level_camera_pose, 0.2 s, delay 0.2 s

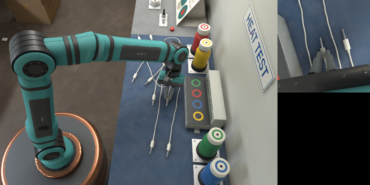R 131 890 576, -9 92 -38, -97 0 22, 12. Camera 906, -1 83 56, 100 1 0
R533723394491592462403500522012

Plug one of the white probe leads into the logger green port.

R534711395506591459407520531000
